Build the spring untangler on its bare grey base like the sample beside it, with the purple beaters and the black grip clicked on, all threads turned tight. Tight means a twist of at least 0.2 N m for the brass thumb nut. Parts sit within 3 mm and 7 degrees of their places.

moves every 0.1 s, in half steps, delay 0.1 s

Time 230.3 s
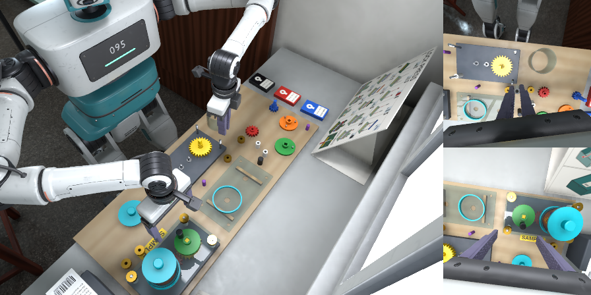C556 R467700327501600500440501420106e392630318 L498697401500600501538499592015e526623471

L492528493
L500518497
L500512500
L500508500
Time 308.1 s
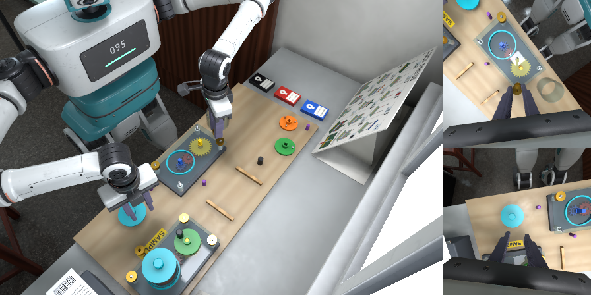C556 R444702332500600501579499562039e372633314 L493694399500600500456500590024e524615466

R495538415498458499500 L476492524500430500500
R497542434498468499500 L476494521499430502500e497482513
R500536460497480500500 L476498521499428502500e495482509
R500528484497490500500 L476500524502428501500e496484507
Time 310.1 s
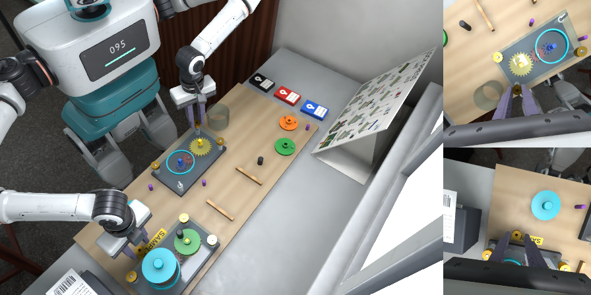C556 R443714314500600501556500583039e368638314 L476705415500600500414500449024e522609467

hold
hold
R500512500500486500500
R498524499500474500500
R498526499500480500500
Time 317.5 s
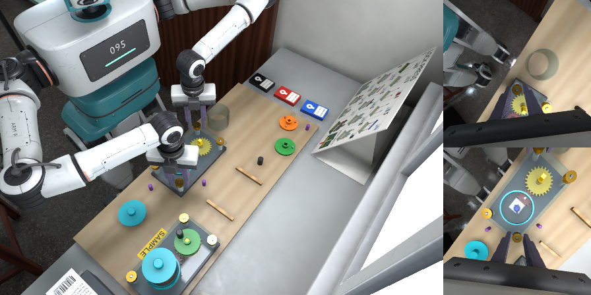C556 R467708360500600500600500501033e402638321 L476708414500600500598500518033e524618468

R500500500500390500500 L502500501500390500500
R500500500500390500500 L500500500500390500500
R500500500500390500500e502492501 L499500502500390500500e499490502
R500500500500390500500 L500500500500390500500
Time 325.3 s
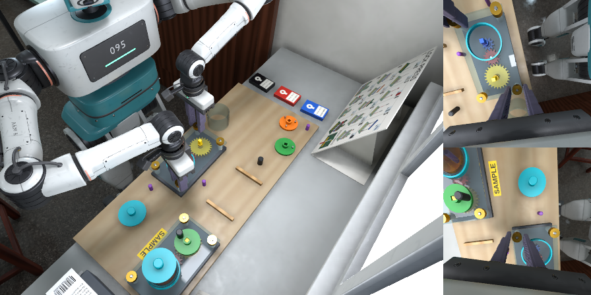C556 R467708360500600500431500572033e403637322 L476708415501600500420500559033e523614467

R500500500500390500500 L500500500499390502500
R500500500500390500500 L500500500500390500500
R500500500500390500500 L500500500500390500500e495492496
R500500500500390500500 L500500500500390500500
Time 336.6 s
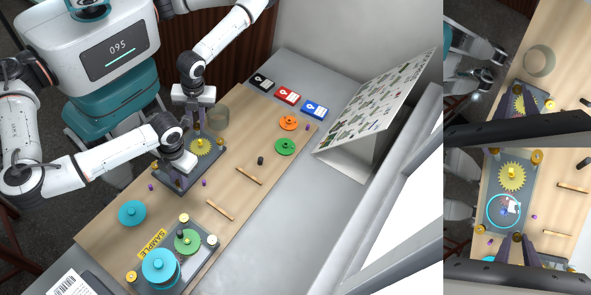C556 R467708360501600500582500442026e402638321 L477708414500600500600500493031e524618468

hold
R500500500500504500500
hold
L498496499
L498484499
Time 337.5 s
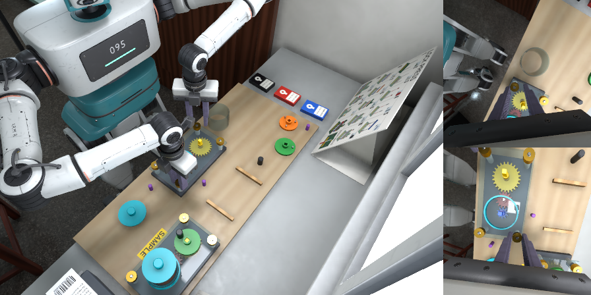C556 R467708360501600500579500439025e402638321 L480702414500600500600500497036e524615470

L576484490500466500500
L580492491501464498500e502500531
L580496491501464498500e500498524
L580500491500464500500e501504520
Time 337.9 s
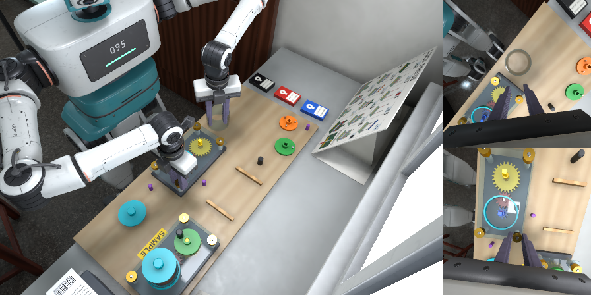C556 R467708360501600500579500439025e402638321 L496698412500600500597500523036e525615479

L582504489498464499500
L582506489500464497500
L580508488501464498500
L579510489500464500500
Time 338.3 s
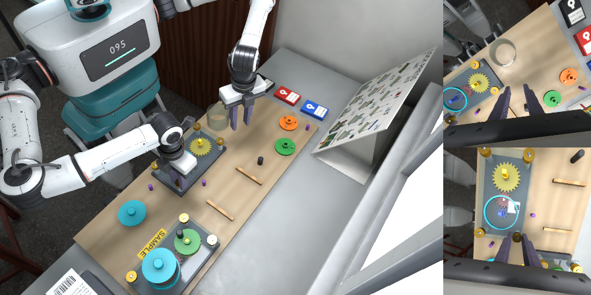C556 R467708360501600500579500439025e402638321 L514699409500600500587500549036e526617482

L579512489498464499500
L582514489500464497500
L580518488500466497500e502508483
L580522488498466499500e502510480
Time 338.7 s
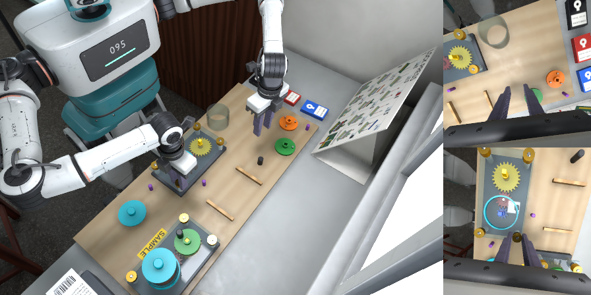C556 R467708360501600500579500438025e402638321 L532702407500600501570500571036e526620480

L579526489498464499500e501514477
L569532491500468500500
L558534492500476497500
L535530494500484497500
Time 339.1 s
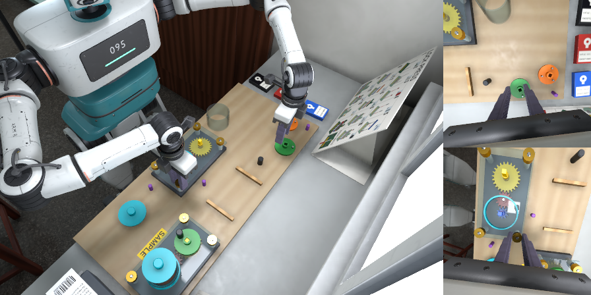C556 R467708360501600500579500438025e402638321 L548708404499600500550500587036e527623474

L515524498
L506512500498498499500
hold
L500500500
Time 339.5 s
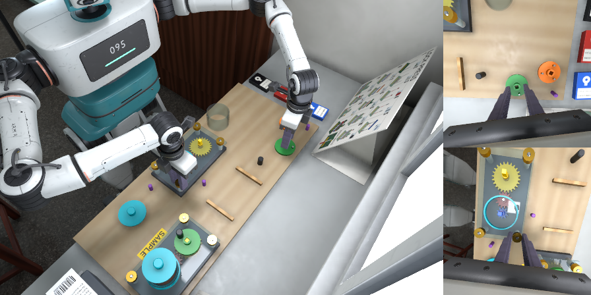C556 R467708360501600500579500438025e402638321 L552713404500600500545500589036e527626472

hold
L500502500
L497512500
L497524500
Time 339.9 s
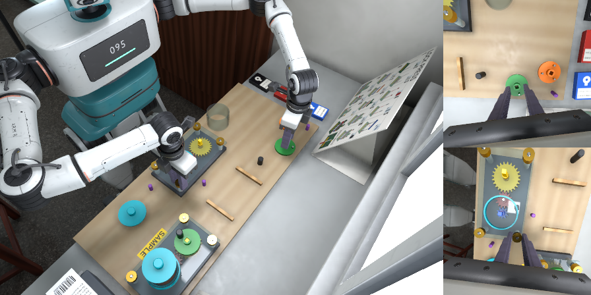C556 R467708360501600500579500438025e402638321 L552713404500600500545500589036e527626472

L497526500
R500500500500502500510 L498520499500500500464
L500510500
hold
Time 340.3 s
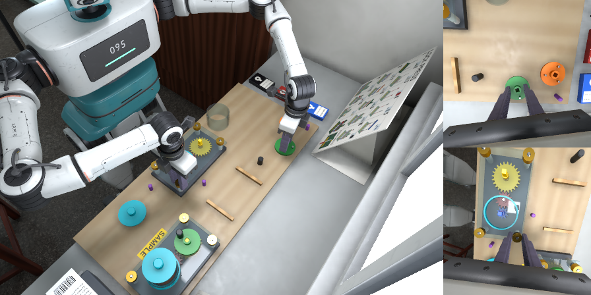C556 R467708360501600500579500438025e402638321 L551718404500600500545500589036e527629471

hold
hold
hold
R500498500 L500498500
R500484500 L498484499500498500500
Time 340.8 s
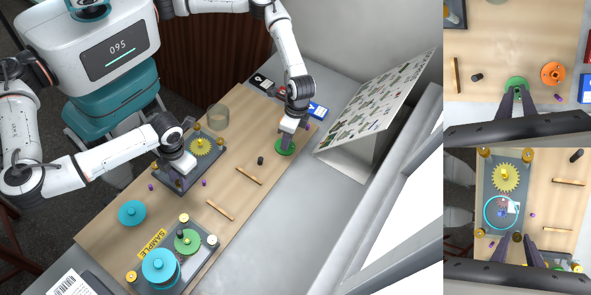C556 R467708360501600500578500438035e402638321 L551718404500600500545500589020e527629472

R498470499500498500490 L493468499500492500500
R495458490500486500500 L473452497500470500500
R493454478500472500500 L453444496502446501500
R486466461500452500500 L442448494502434501500
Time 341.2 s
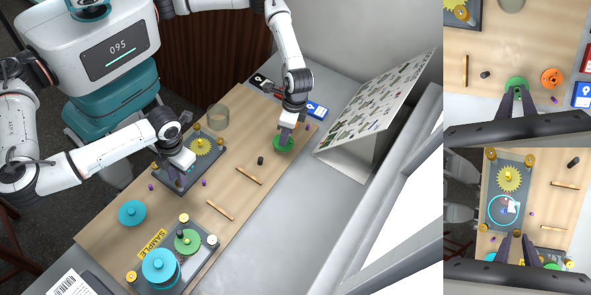C556 R466701359501600500583500444025e401635321 L547710403501600500530500595020e527625473

R482486447500436500500 L436460494500428500500e493462508
R481500443499430502500 L436470494500426500500e492462503
R479506445499428502500 L436474494500426503500
R479512445500428500500 L437478495500426503500
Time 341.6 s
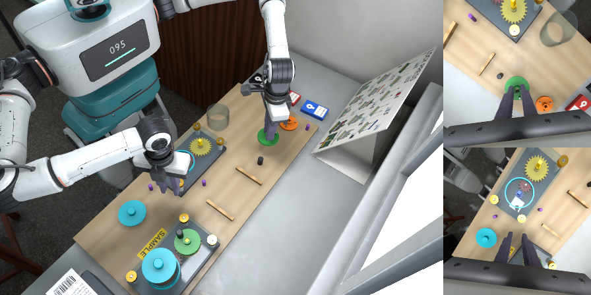C556 R462698348500600500599500489025e394634318 L533701402501600500476500597020e525617475

R481518443500428500500 L436480494499426502500
R481524443500428500500 L436482494500426500500
R481530446500430500500 L436484494500428500500e489470488
R484534451500438500500 L436486494499428502500e488470487
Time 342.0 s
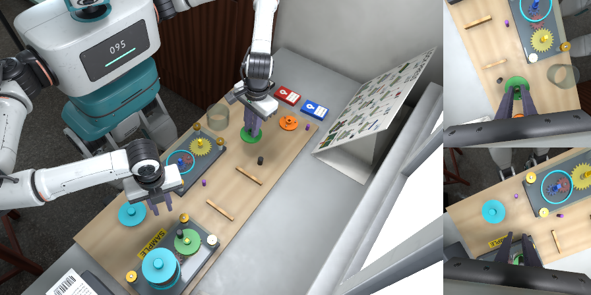C556 R458703335500600501591500542025e386636316 L519697401501600500428500569020e524612474

R486536461500450500500 L437486495499426502500e488472487
R491532476498468499500 L437490495500426503500e486474482
R496524489498484499500 L436492494502426501500
R498514496 L436492494500426500500
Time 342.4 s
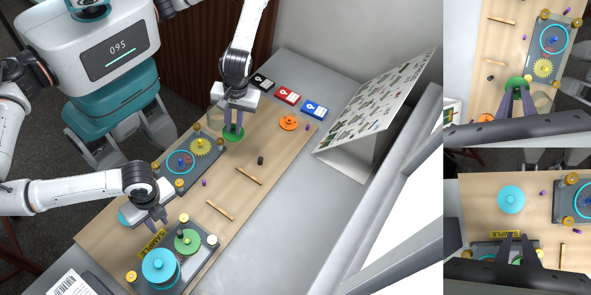C556 R455710328500600501573499569025e381639315 L505695400500600500402500520020e521605471

L437494493500426500500
L437498495499426502500
L437502495499426502500e475468470
L440508495500430500500
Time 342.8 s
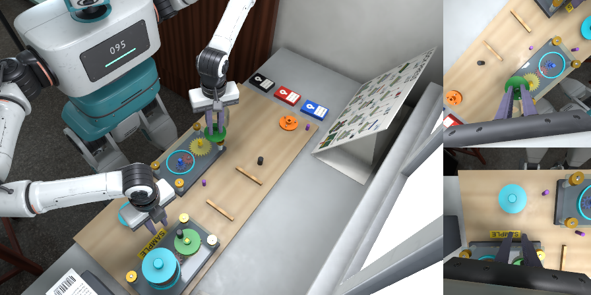C556 R455711328500600501572500570025e381640315 L491694399500600500407500464020e517599465

L446514495500436500500
L463526497499454502500
L480534498499476502500
L490528499500490500500
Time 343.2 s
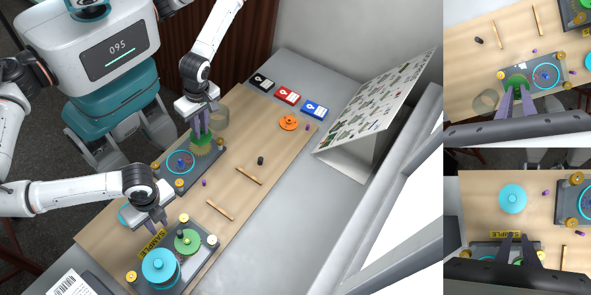C556 R455711328500600501572500570025e381640315 L481698399500600500429500430020e511594458

L498516499
L500510500
L500508500
L500508500
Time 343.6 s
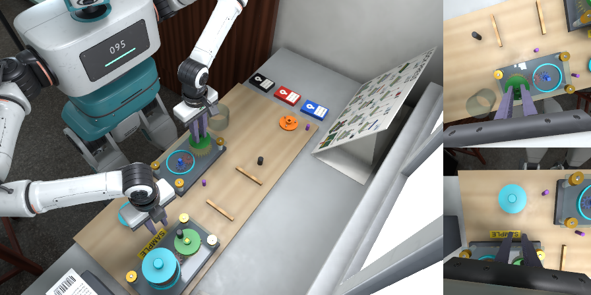C556 R455711328500600501572500570025e381640315 L480702398500600500431500428020e511596455

L500506500
L500504500
hold
hold
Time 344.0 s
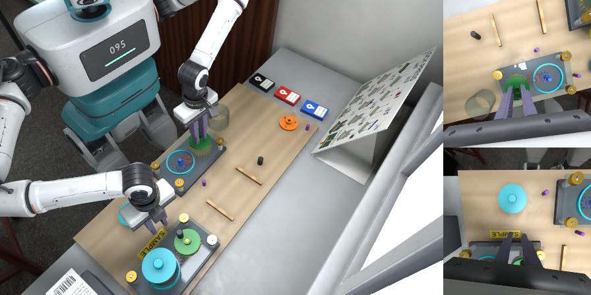C556 R455711328500600501572500570025e381640315 L480703398500600500430500428020e511596454

hold
L500508500500504500500
L500516500500510500500
L500516500500510500500
L500512500500506500512
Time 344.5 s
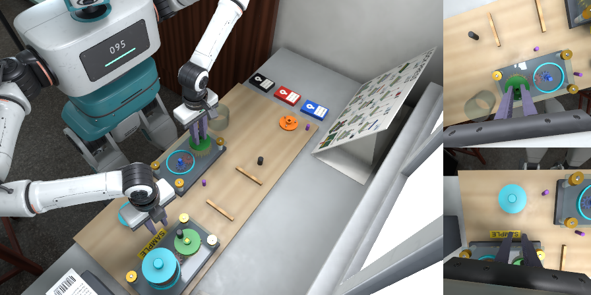C556 R455711328500600501572500570025e381640315 L480705398500600500428500431020e512597453

L500508500
hold
hold
hold
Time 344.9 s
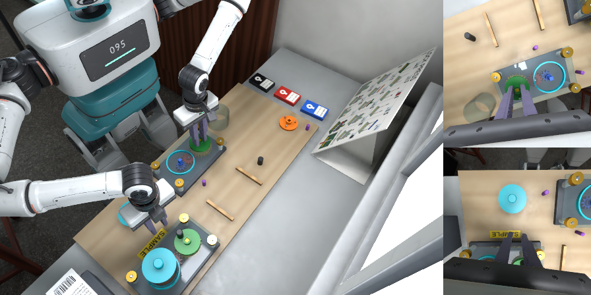C556 R455711328500600500572500570025e381640315 L480706398500600500426500433020e512598453

hold
L500496500
L500482500
L506468500
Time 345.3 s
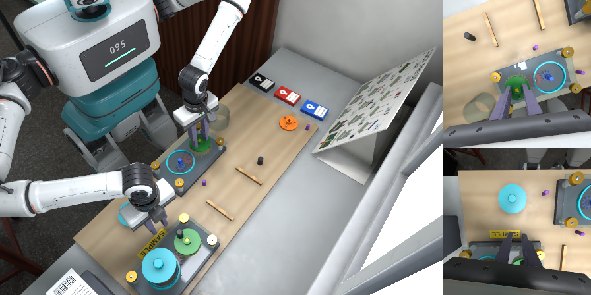C556 R455711328500600501572500570025e381640315 L480707398500600500426500433032e512598453

L527460494
L553460488
L581474484
L598492480
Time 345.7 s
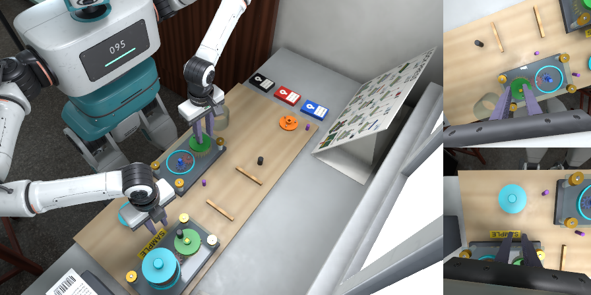C556 R455711328500600501572500570025e381640315 L486699397501600500426500433032e513597458

L605506478500502500500e518526510
L605514478
L604520479
L599530481
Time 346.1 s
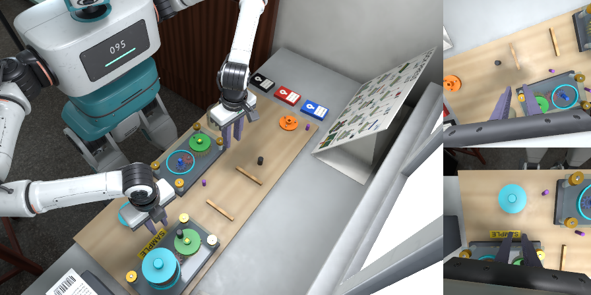C556 R455711328500600501572500570025e381640315 L508699392500600500425500433032e517603461

L585538482
L566540483
L539536489
L517526496
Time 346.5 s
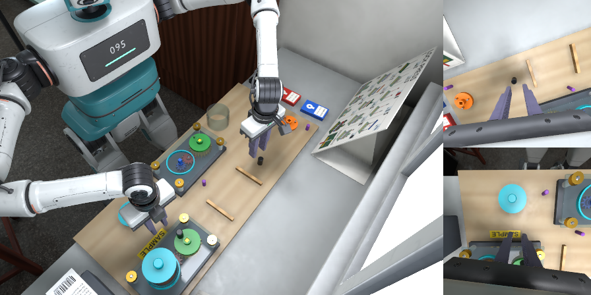C556 R455711328500600500572500570025e381640315 L527706388499600500425500433032e520612458

L504514498
hold
L500500500
hold
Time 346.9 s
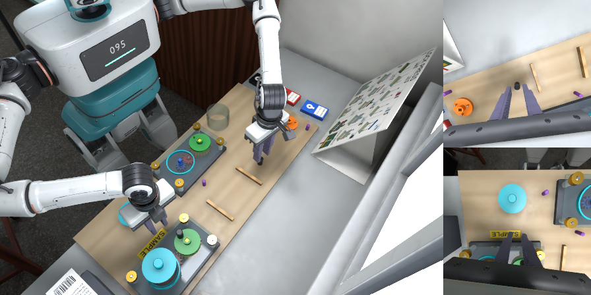C556 R455711328500600501572500570025e381640315 L529710387500600500425500433032e521615457

L500500500
L500512500
L500524500
L501528498
L500526500
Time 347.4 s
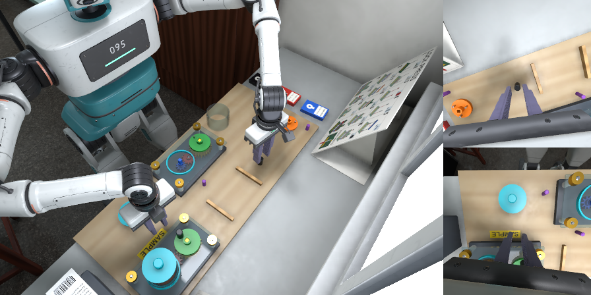C556 R455711328500600501572500570025e381640315 L530713388500600500425500433032e521616456

L500520500
L500514500
L500508500
hold
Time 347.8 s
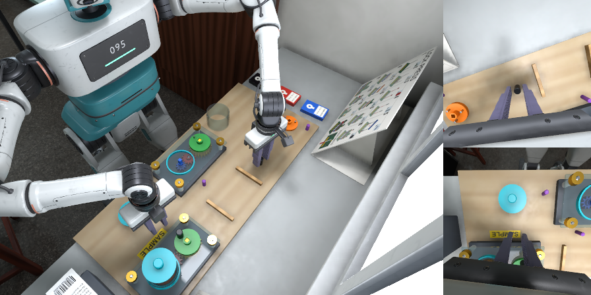C556 R455711328500600501572500570025e381640315 L530717387500600500425500433032e521618455

hold
L500500500500500500469
hold
hold
hold
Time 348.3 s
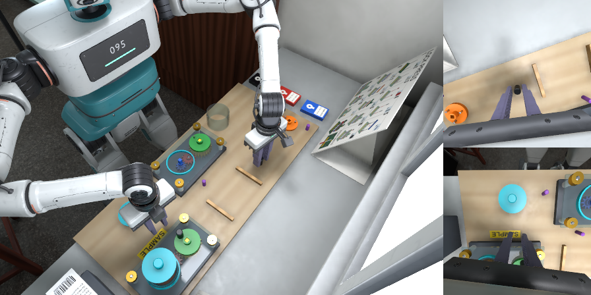C556 R455711328500600501572500570025e381640315 L530718387500600500425500433018e521618455

hold
hold
L498492499
L497480500
L487462502500498500500
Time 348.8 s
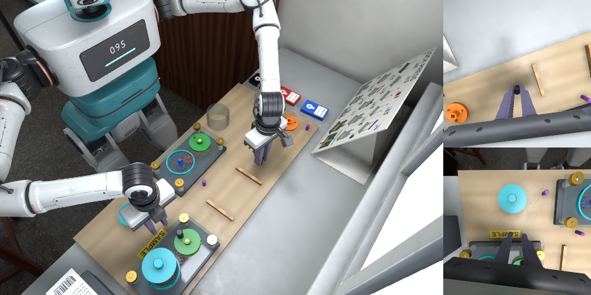C556 R455711328500600501572500570025e381640315 L529716387500600500425500433017e521618455

L468444509500496500500
L450436515502496501500
L432442517502494501500
L421454521502492501500
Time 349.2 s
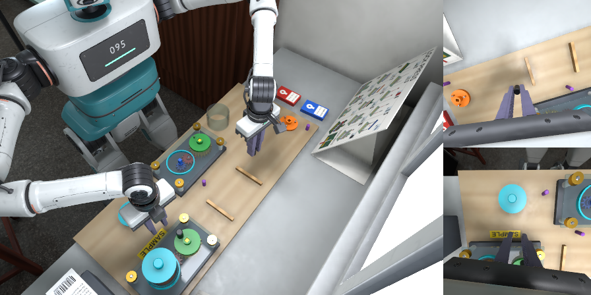C556 R455711328500600501572500570025e381640315 L521704390500600500427500431017e520611459

L415462524502492501500
L412468524502492501500
L411474523502492501500
L408480523500492503500
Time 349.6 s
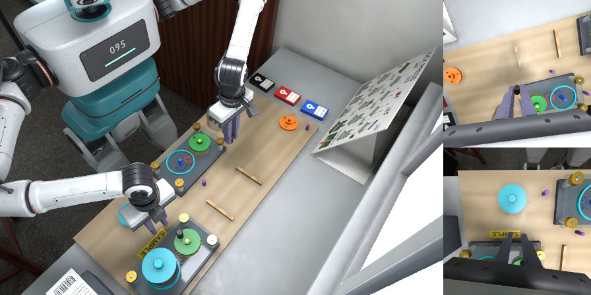C556 R455711328500600501572500570025e381640315 L502696395501600500432500427017e517601463

L408486523500492503500
L411496523500492500500e476470484
L416508522502492501500e476472479
L437520517502494501500
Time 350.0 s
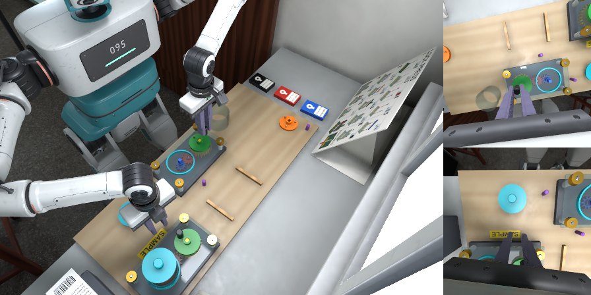C556 R455711328500600501572500570025e381640315 L482694400501600500436500423017e513594461

L465532509
L486532504499498502500
L496522502
L498512499
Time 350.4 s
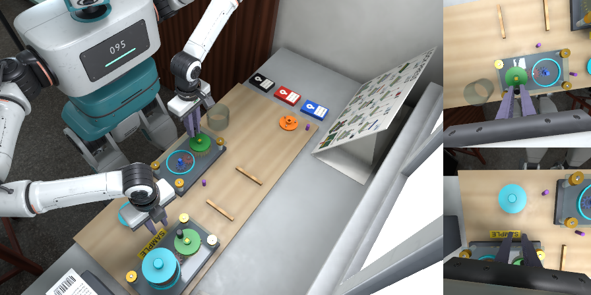C556 R455711328500600501572500570025e381640315 L475700402500600500439500421017e510593456

L501508498
L500508500
L500510500498500499500
L500510500498500496500
